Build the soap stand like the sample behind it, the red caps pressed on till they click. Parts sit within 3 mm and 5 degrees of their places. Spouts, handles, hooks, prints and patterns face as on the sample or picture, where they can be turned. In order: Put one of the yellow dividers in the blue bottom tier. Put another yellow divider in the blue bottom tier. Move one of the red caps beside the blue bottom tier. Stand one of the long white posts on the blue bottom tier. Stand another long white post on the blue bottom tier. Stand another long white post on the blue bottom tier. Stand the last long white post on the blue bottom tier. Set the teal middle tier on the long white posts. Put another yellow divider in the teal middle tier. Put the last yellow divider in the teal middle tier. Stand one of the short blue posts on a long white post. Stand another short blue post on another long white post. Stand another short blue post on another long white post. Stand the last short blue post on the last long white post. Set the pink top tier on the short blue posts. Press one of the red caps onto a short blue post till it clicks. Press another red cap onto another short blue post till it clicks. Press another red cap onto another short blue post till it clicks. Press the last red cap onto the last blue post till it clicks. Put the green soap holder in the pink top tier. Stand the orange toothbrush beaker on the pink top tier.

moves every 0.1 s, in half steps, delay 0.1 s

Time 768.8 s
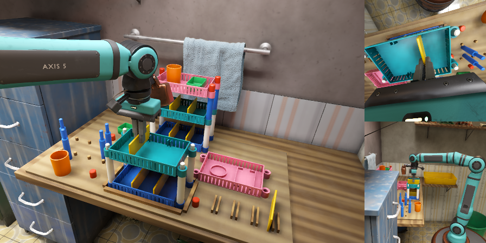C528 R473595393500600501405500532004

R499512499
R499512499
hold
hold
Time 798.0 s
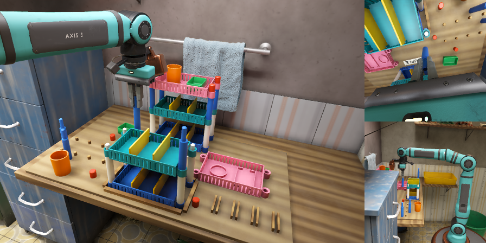C528 R468579421500600500406500533011

R618434435
R619446428
R618462418
R617476413
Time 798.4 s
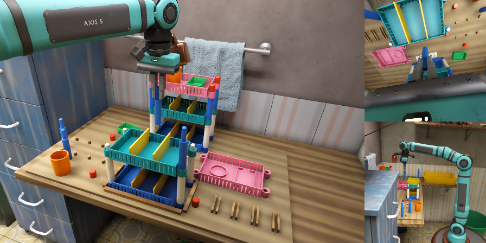C528 R486568412500600501406500533011

R607492412
R593504417
R574516430
R556524445
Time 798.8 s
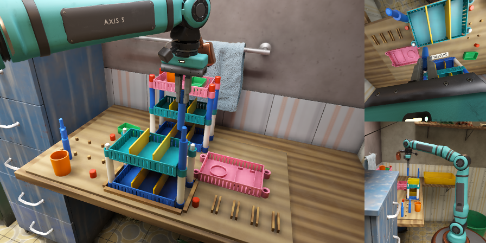C528 R504566399500600501406500533011

R534524466
R516520482
hold
hold
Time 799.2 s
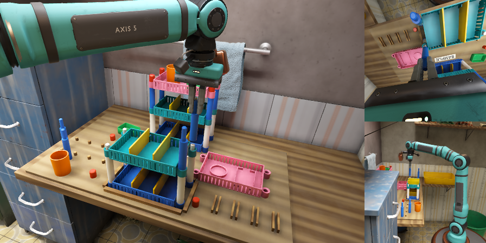C528 R511570392500600500406500533011

hold
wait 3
R496498501
hold
R494498500
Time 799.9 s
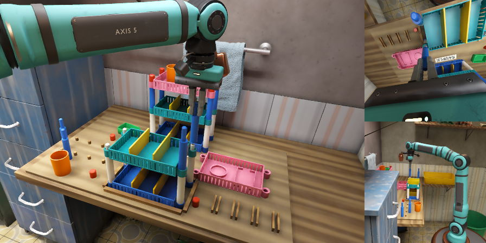C528 R511571392500600500406500533011

R494496500
hold
hold
hold
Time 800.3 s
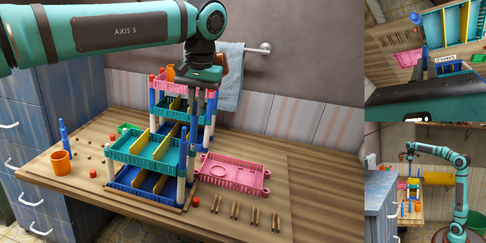C528 R511570392500600500406500533011

R499504499
R499512499
R499518499
R497522500
R497524500
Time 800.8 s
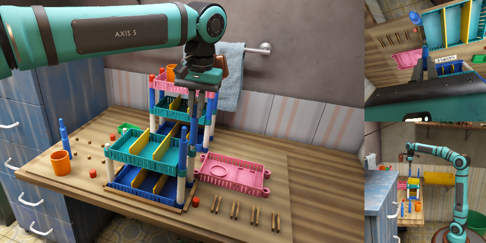C528 R511572392500600500406500533011

R497526500
R497526500
R497526500
R499526499
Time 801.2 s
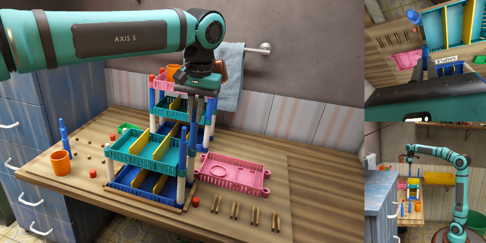C528 R511576392501600500406500533011

R499524499
R499518499
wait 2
R499508499
R499504499500500500510
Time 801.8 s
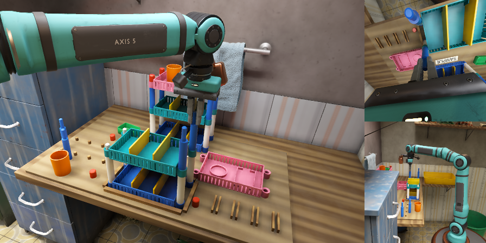C528 R511577392501600500406500533011

R499502499
hold
hold
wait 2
R497484500
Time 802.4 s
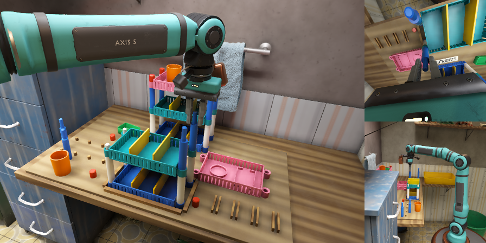C528 R511578392500600501406500533021

R497468500
R497444500
R492428500
R465422510
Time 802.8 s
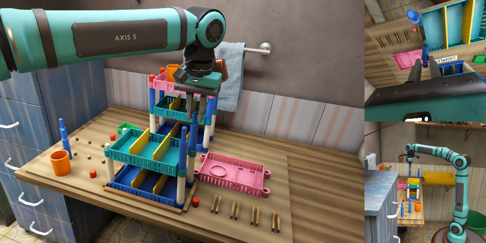C528 R511573392500600500406500533021

R429428522
R394454534
R371482543500500500511
R360512545
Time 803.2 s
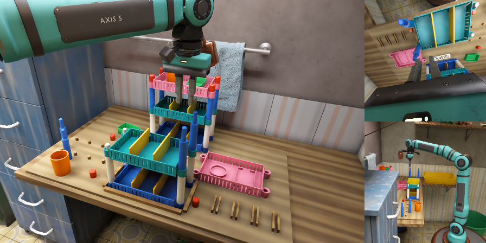C528 R501564396501600500406501533023

R358530547
R358544547
R360550545
R360556542
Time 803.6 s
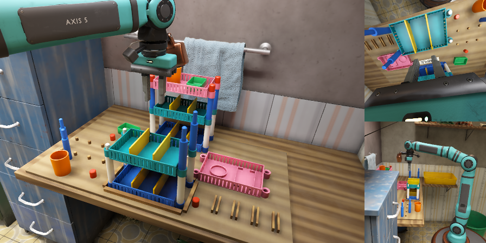C528 R480568403501600500405501533032

R360558540
R361560538
R360558537
R360558537
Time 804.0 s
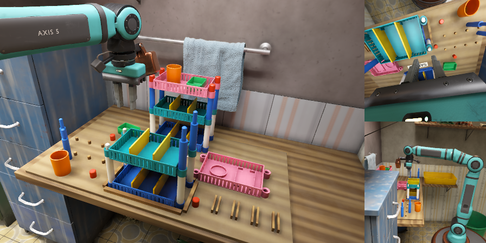C528 R459577409501600500405501533032

R358556533
R357554531
R357552528
R355550527
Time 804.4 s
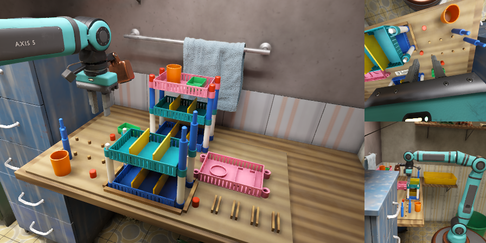C528 R437586415501600500405501533032

R357550525
R365548523
R377544520
R399542515
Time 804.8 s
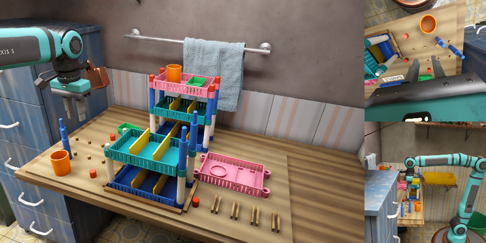C528 R416594419501600500405501533032

R422538512
R450530507
R473522504
hold
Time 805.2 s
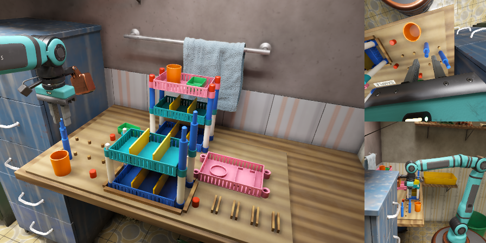C528 R404600421501600500406501533032

R496506499
hold
hold
R500498497
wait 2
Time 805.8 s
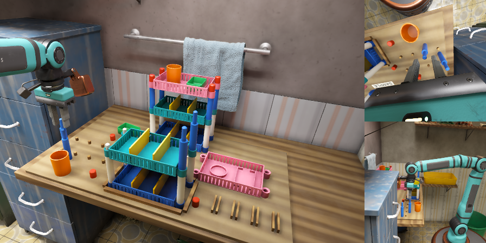C528 R403601421500600500406500533032

hold
R501498499
R503498497
hold
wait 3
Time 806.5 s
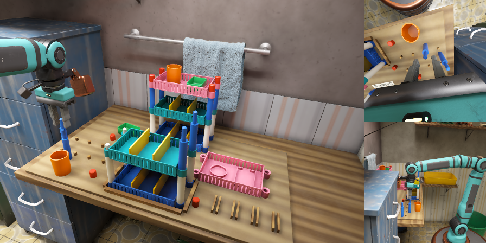C528 R404601421500600500406500533032

R500514497
R500530497
R500550497
R499560499
R499558499
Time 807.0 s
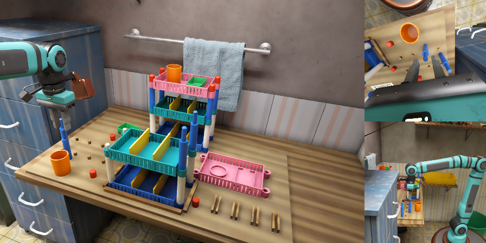C528 R404605421500600500406500533032

R499546499
R500528497
hold
R500504497
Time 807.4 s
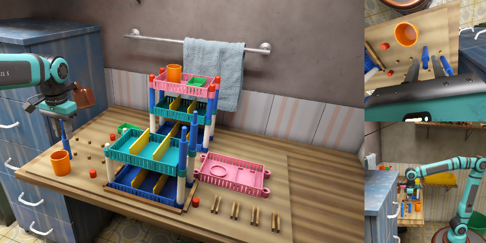C528 R404613421500600500405500533032

R500500497500500500468
hold
hold
R499498499
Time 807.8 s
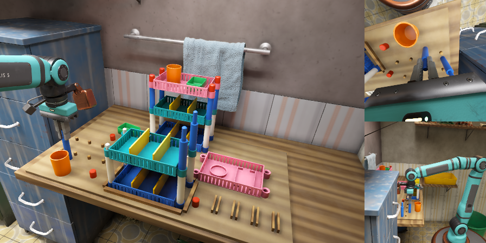C528 R404614420500600500406500533011

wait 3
R500482497
R503466497
R514446492
R531434483
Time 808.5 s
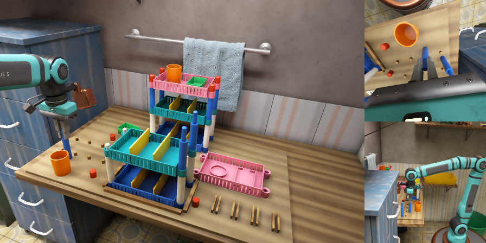C528 R404612420500600500405500533011

R554422472
R574416461
R582408456
R584402451
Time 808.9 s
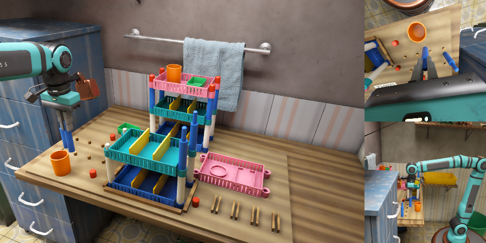C528 R410601417500600500405500533011

R581398448
R578396443
R578400437
R581406434
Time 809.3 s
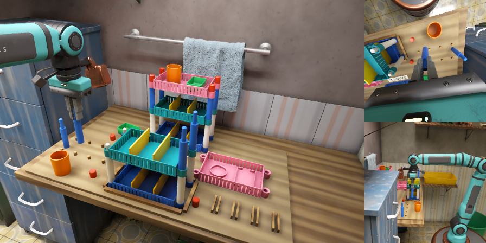C528 R423587410500600501406500533011

R587418429
R591432425
R591448425
R584462429
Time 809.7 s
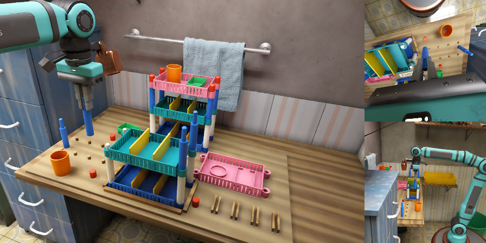C528 R436574400500600501405500533011

R573478440
R558492451
R538504468
R520510483
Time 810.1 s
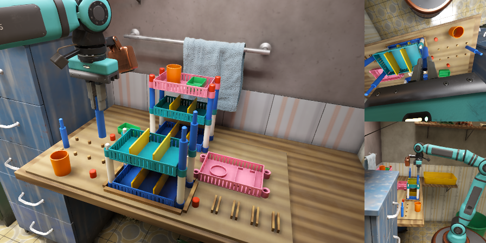C528 R448569390500600501406500533011

hold
R500504497
hold
hold
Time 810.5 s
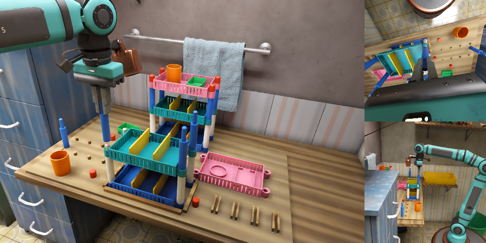C528 R451570388500600500405500533011

hold
R499506499
R499512499
R499520499
R499524499
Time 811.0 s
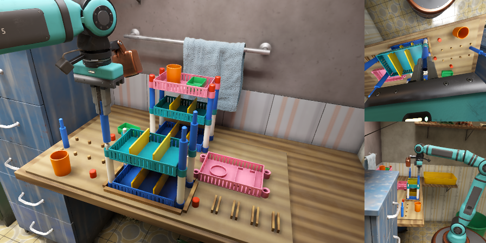C528 R451571388500600500406500533011

R499526499
R499526499
R499526499
R499528499
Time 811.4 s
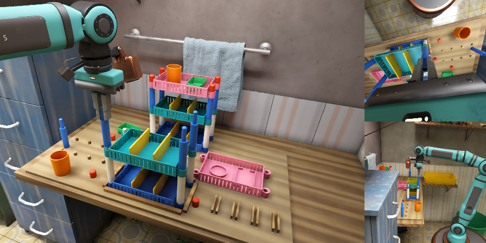C528 R451575388500600500405500533011

R500528500
R500526500
hold
hold
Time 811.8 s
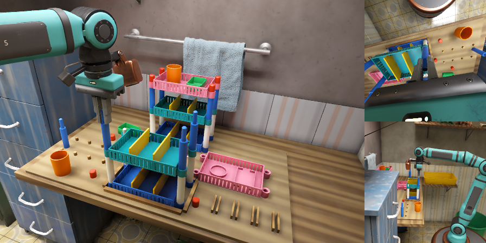C528 R450578388500600500406500533011

hold
R499508499
R499500499500500500510
hold
R499498499
hold
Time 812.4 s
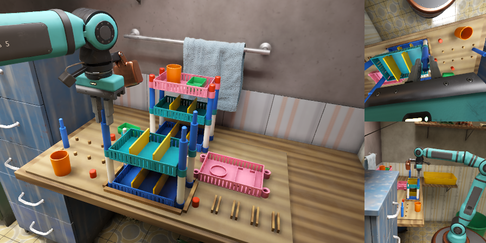C528 R451578389500600500406500533021

hold
hold
hold
R500484497
R500470497
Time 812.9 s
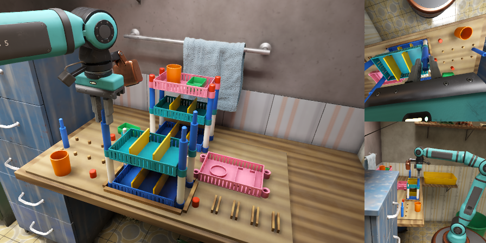C528 R450578388500600500405500533021

R499446499
R496430501
R476428518
R454436539
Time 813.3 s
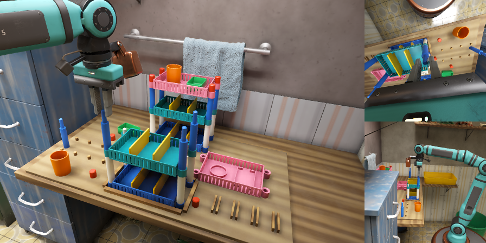C528 R450570389500600500406500533021

R427464560
R410494574500500500511
R402524580
R399546580
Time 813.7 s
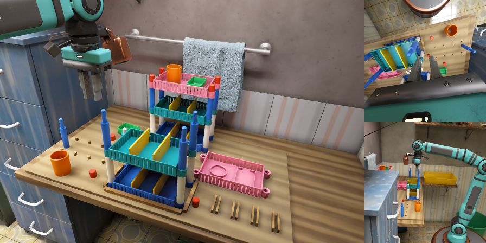C528 R440565397501600500405501533031

R400560578
R403568575
R406572575
R406574575
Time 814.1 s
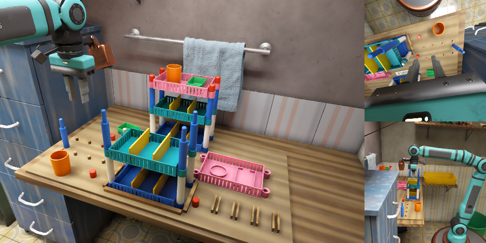C528 R425574410501600500406501533032

R407572577
R407572580
R409570581
R410570583
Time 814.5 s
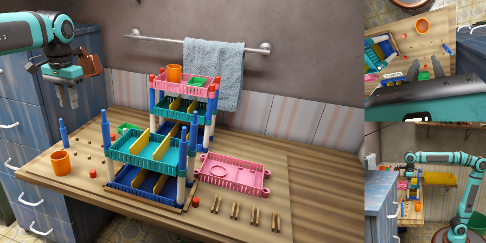C528 R412585422501600500406501533032

R417564578
R426560570
R439552555
R452546539
